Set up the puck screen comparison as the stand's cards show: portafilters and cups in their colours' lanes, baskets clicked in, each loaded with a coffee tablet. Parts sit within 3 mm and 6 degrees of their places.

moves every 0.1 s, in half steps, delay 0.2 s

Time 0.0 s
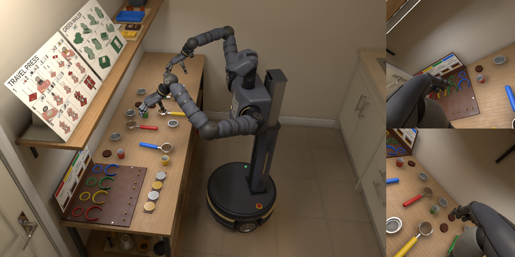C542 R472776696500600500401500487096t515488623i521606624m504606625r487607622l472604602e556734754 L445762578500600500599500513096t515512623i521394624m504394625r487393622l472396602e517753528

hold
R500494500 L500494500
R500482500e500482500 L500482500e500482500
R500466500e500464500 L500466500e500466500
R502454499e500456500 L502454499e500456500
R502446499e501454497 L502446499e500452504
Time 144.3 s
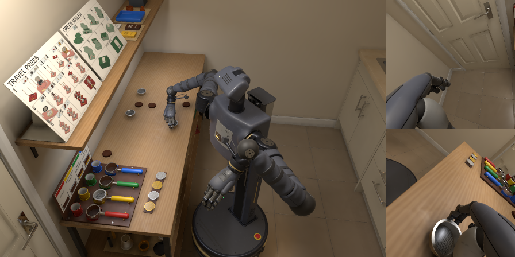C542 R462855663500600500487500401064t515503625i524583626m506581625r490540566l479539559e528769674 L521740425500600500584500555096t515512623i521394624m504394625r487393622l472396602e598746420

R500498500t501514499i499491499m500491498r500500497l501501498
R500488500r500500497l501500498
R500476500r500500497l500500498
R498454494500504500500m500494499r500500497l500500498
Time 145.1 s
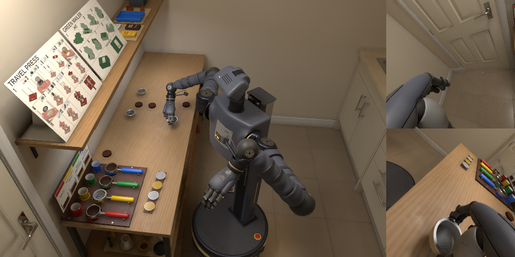C542 R461844660500600500484500401058t515507624i524581625m506579625r490540559l479540554e531763674 L521740425500600500584500555096t515512623i521394624m504394625r487393622l472396602e598746420

R442466415500516500500r500501499l500501499
R438482410498516501500
R438492410498518501500
R439496408498518501500t501513500r500501499l500500499e437498503
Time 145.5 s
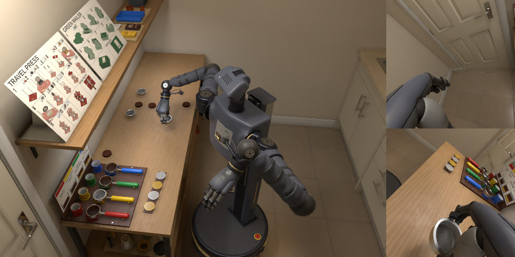C542 R450833644500600501473501404059t515507624i524581625m506579625r490541557l478541552e524758675 L521740425500600500584500555096t515512623i521394624m504394625r487393622l472396602e598746420

R439498408500518500500e428496502
R437500408500518500500
R437500408501518502500
R439500408499518503500
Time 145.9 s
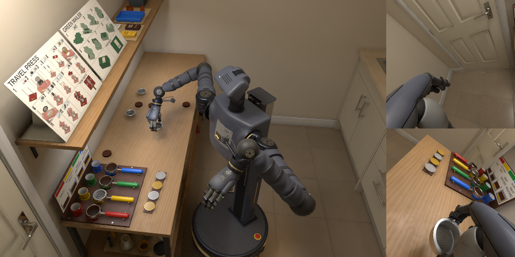C542 R436833624501600500460501408059t515507624i524581625m506579625r490542556l478542551e508757676 L521740425500600500584500555096t515512623i521394624m504394625r487393622l472396602e598746420

R440498410498518501500
R440498410500518500500
R437500408500520500500
R437500408498520501500
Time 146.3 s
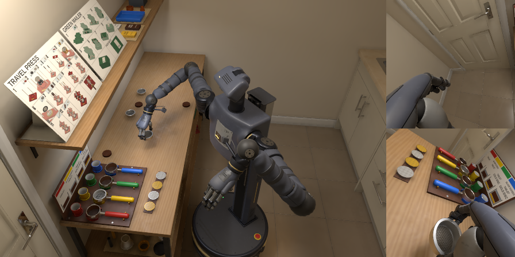C542 R422833604501600500448500414059t515507624i524581625m506579625r490542556l478541551e487755671 L521740425500600500584500555096t515512623i521394624m504394625r487393622l472396602e598746420

R440498410501518502500
R440498410501518502500
R439500408500518500500
R437500408498518501500
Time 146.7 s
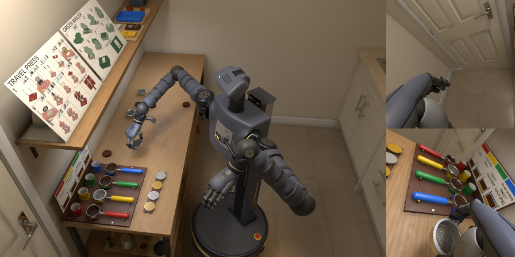C542 R407833582500600500436500423059t515507624i524581625m506579625r490542556l478541551e467759661 L521740425500600500584500555096t515512623i521394624m504394625r487393622l472396602e598746420

R438498410499518503500e422512425
R438498410501518502500
R438496410500518500500
R440500410500518500500
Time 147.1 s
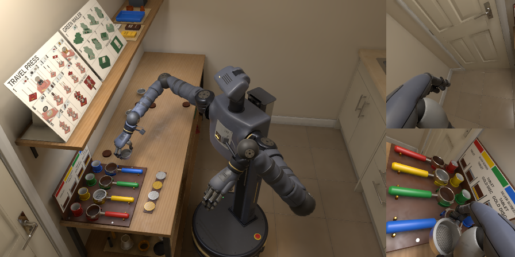C542 R395833564500600500428500431059t515507624i524581625m506579625r490542556l478541551e450762645 L521740425500600500584500555096t515512623i521394624m504394625r487393622l472396602e598746420

R440502410501516502500
R441508413501516502500
R447514422500514500500e464510407
R461520444500510500500
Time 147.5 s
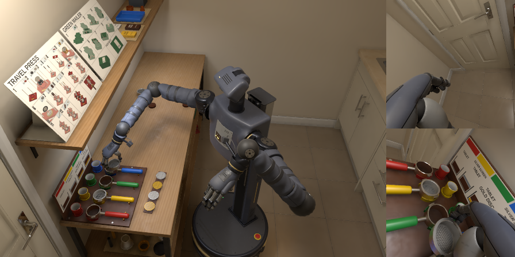C542 R382833544500600500420500440059t515507624i524581625m506579625r490542556l478541551e439765624 L521740425500600500584500555096t515512623i521394624m504394625r487393622l472396602e598746420

R477524468
R491518488
hold
R501500502499500503500
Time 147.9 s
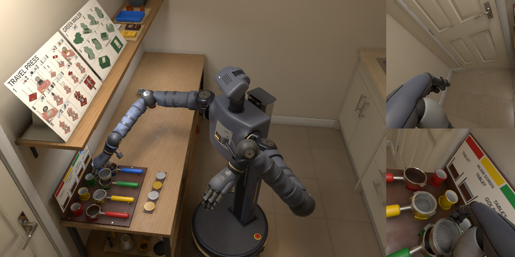C542 R374838533501600500416501445059t515507624i524581626m506579625r490542556l478541551e435767613 L521740425500600500584500555096t515512623i521394624m504394625r487393622l472396602e598746420

R501500502
hold
hold
R497510503500500504500
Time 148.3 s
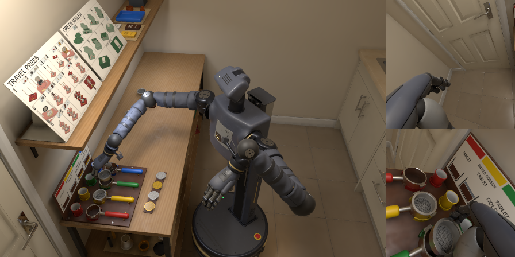C542 R374838534500600500416500445059t515507624i524581626m506579625r490542556l478541551e435767613 L521740425500600500584500555096t515512623i521394624m504394625r487393622l472396602e598746420

R495520504498500507500
R497524503498500507500t502513500i499493499r499501500
R498520501498500507500
R500518500
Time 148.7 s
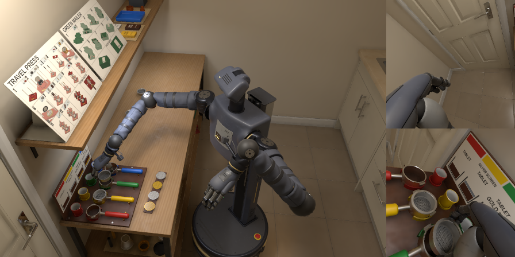C542 R373841534496600499416497445059t515507624i524581625m506579625r490542556l478541551e436769614 L521740425500600500584500555096t515512623i521394624m504394625r487393622l472396602e598746420

R500516500
R500516500
R500514500
R500508500
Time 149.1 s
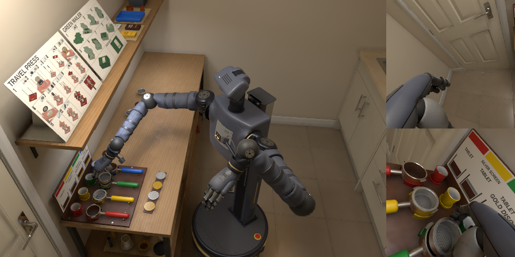C542 R373845534494600499416494445058t516507624i524581625m506579625r490543556l478541551e436771613 L521740425500600500584500555096t515512623i521394624m504394625r487393622l472396602e598746420

hold
hold
Rt500507500i500496500m500497500
Rt500499500i500499500m500499500
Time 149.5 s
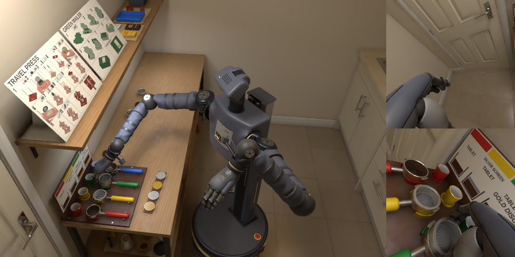C542 R373846534494600499416494445059t516506624i524581625m506579625r490543556l478541551e436772613 L521740425500600500584500555096t515512623i521394624m504394625r487393622l472396602e598746420

Rt500498500i500501500m500501500
Rt500498500i500503500m500503500
Rt500497500i500504500m500504500
Rt500493500i500511500m500512500r500499502l500499501
Rm500511500r500498505l501497503
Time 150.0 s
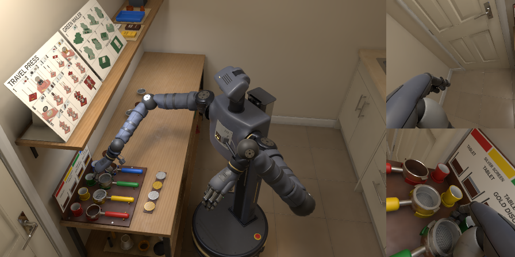C542 R373846534494600499416494445067t516502624i524585625m506582625r490543556l478541551e436772613 L521740425500600500584500555096t515512623i521394624m504394625r487393622l472396602e598746420

Rt499496500m500509500r500499504l501498505
Rt499502500r501497504
Rr501498504
R500498500l500501503
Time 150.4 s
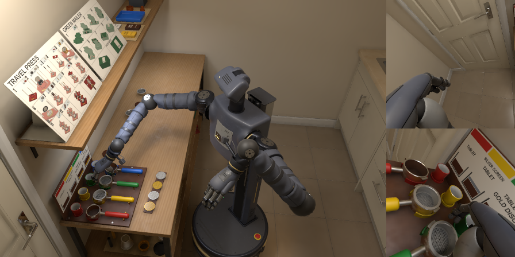C542 R373846534494600499416494445081t515497624i524593625m506593625r490541561l478539555e436772613 L521740425500600500584500555096t515512623i521394624m504394625r487393622l472396602e598746420

Rr500500502
Rr500500502l500500503
R500498500
R500494500500500496500r499501502
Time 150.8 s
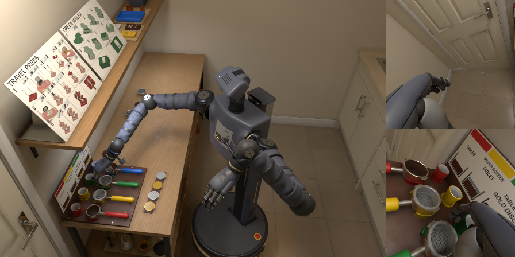C542 R373846534494600499416494445079t515500624i524593625m506593625r491539565l478540559e436772613 L521740425500600500584500555096t515512623i521394624m504394625r487393622l472396602e598746420

R498486501503500490500
R498484501503500490500
R500490500
R502498499499500498500
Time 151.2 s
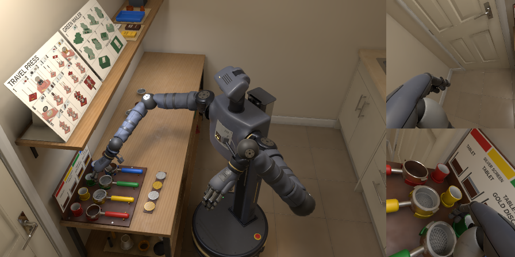C542 R373844534499600500416499445079t515500624i524593625m506593625r490540566l478539559e435770612 L521740425500600500584500555096t515512623i521394624m504394625r487393622l472396602e598746420

hold
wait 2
R502500499t500505500i500495500m500496500
R506502500t500513500i500487500m500488500
Rm500488500
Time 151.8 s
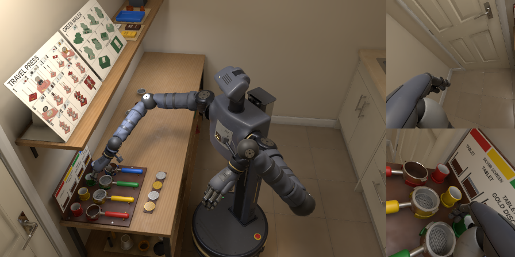C542 R373843534500600500416500445077t515501624i524592625m506593625r490540566l478539559e435770612 L521740425500600500584500555096t515512623i521394624m504394625r487393622l472396602e598746420

Rt500505500i500497500m500498500r500500499l501500500
R500502500t500501500i500498500m500498500r501500500
Rt500503500i500497500m500497500
R500502500t500512499i499492500m500492499r500500498l500500498
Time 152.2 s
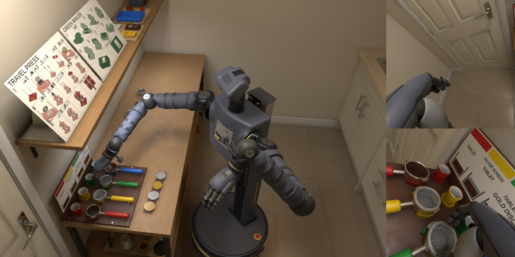C542 R374844534500600500416500445058t515511624i524583625m506584625r490540566l479539559e436770612 L521740425500600500584500555096t515512623i521394624m504394625r487393622l472396602e598746420

R500502500t500502500i500499500m500499500r499500500l500499500
R500508500m500501500l500500501e498496494
R500512500r500500501
R500514500
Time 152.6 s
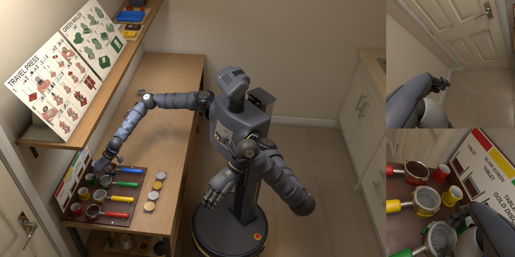C542 R374844534500600500416500445047t515517624i524578625m506579625r490540565l479539559e435770612 L521740425500600500584500555096t515512623i521394624m504394625r487393622l472396602e598746420

R501516502t500499500
R501522502
R501528502m500501501
R501532502
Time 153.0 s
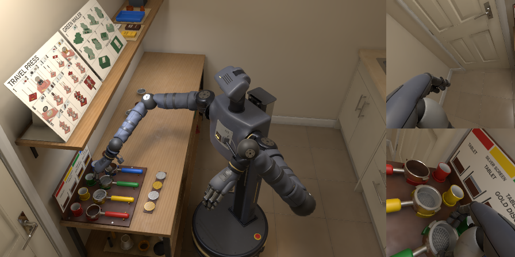C542 R374846534499600499416498445052t515513624i524580625m506579624r490540566l479539560e435771611 L521740425500600500584500555096t515512623i521394624m504394625r487393622l472396602e598746420

R503538501m501502502
R503544503
R504548505t501502501m501504503
R504550505t501503501
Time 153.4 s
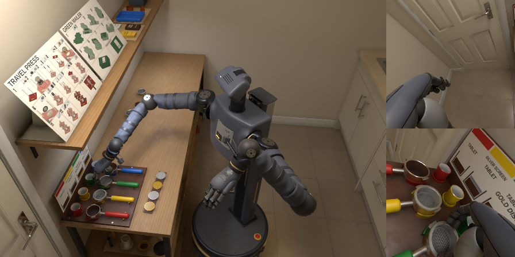C542 R374846534498600499416498446053t514511624i524580625m506578624r490540566l479539560e435771611 L522740425500600500584500555096t515512623i521394624m504394625r487393622l472396602e598746420

R504546505m501505504
R504526505t501504501m501506504
R502502506
R501482504t501503500m501506503
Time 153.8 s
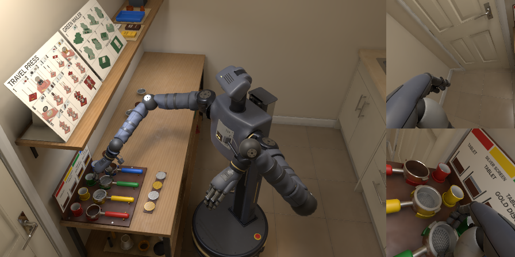C542 R374846534498600499416498446052t514512624i524580625m506578624r490540566l479539560e435771611 L522740425500600500584500555096t515512623i521394624m504394625r487393622l472396602e598746420

R501464502t501501500
R502456499t500499499m500500499
R502462499t500498500m500497498
R502480499m499496498
